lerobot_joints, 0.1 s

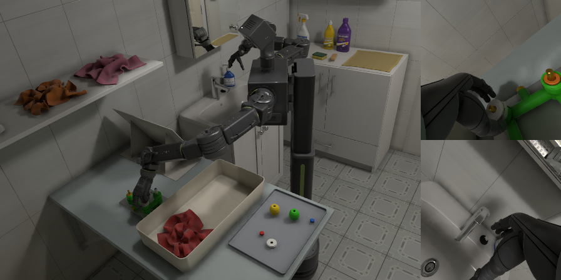R joints 92 130 -82 127 -100 65 -155, 273 -536 207, 0 0 -100, 90 -43 0, 81, tips 13 -10 103, 18 89 104, 3 90 105, -11 90 102, -24 88 86. L joints 98 65 -118 84 57 -70 100, 541 508 68, 1 -1 -100, -36 -93 1, 40, tips 13 -12 105, 20 -66 105, 5 -65 105, -9 -34 51, -18 -33 46. Torso joints 740. Base. Camera -35 1464 1038, 22 -80 -55, -98 -18 -11
{"right_j1.pos": 92.5, "right_j2.pos": 130.3, "right_j3.pos": -82.0, "right_j4.pos": 127.3, "right_j5.pos": -100.2, "right_j6.pos": 64.7, "right_j7.pos": -154.8, "right_grip.pos": 100, "right_thumb_x.pos": 12.6, "right_thumb_y.pos": -10.4, "right_thumb_z.pos": 103.3, "right_index_x.pos": 17.7, "right_index_y.pos": 89.0, "right_index_z.pos": 104.3, "right_middle_x.pos": 3.3, "right_middle_y.pos": 89.6, "right_middle_z.pos": 105.3, "right_ring_x.pos": -10.5, "right_ring_y.pos": 89.9, "right_ring_z.pos": 102.2, "right_little_x.pos": -23.7, "right_little_y.pos": 87.9, "right_little_z.pos": 85.8, "left_j1.pos": 97.6, "left_j2.pos": 65.2, "left_j3.pos": -118.3, "left_j4.pos": 84.4, "left_j5.pos": 56.6, "left_j6.pos": -70.5, "left_j7.pos": 100.2, "left_grip.pos": 50, "left_thumb_x.pos": 13.4, "left_thumb_y.pos": -12.5, "left_thumb_z.pos": 104.5, "left_index_x.pos": 20.0, "left_index_y.pos": -65.7, "left_index_z.pos": 105.4, "left_middle_x.pos": 5.3, "left_middle_y.pos": -65.3, "left_middle_z.pos": 105.0, "left_ring_x.pos": -8.6, "left_ring_y.pos": -34.3, "left_ring_z.pos": 51.4, "left_little_x.pos": -18.2, "left_little_y.pos": -33.1, "left_little_z.pos": 45.9, "t1.pos": 740.3, "forward.pos": 0.0, "left.pos": 0.0, "turn_left.pos": 0.0}

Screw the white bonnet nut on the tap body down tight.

{"right_j1.pos": 92.5, "right_j2.pos": 130.4, "right_j3.pos": -82.2, "right_j4.pos": 127.3, "right_j5.pos": -100.3, "right_j6.pos": 64.6, "right_j7.pos": -154.9, "right_grip.pos": 100, "right_thumb_x.pos": 12.5, "right_thumb_y.pos": -10.3, "right_thumb_z.pos": 103.3, "right_index_x.pos": 17.8, "right_index_y.pos": 89.0, "right_index_z.pos": 104.3, "right_middle_x.pos": 3.3, "right_middle_y.pos": 89.6, "right_middle_z.pos": 105.3, "right_ring_x.pos": -10.6, "right_ring_y.pos": 89.9, "right_ring_z.pos": 102.2, "right_little_x.pos": -23.7, "right_little_y.pos": 87.8, "right_little_z.pos": 85.8, "left_j1.pos": 98.9, "left_j2.pos": 53.4, "left_j3.pos": -124.6, "left_j4.pos": 71.0, "left_j5.pos": 71.2, "left_j6.pos": -83.1, "left_j7.pos": 121.3, "left_grip.pos": 50, "left_thumb_x.pos": 13.1, "left_thumb_y.pos": -12.2, "left_thumb_z.pos": 104.5, "left_index_x.pos": 20.3, "left_index_y.pos": -65.8, "left_index_z.pos": 105.4, "left_middle_x.pos": 5.6, "left_middle_y.pos": -65.4, "left_middle_z.pos": 105.0, "left_ring_x.pos": -8.6, "left_ring_y.pos": -34.3, "left_ring_z.pos": 53.4, "left_little_x.pos": -18.1, "left_little_y.pos": -32.4, "left_little_z.pos": 49.6, "t1.pos": 740.8, "forward.pos": 0.0, "left.pos": 0.0, "turn_left.pos": 0.0}
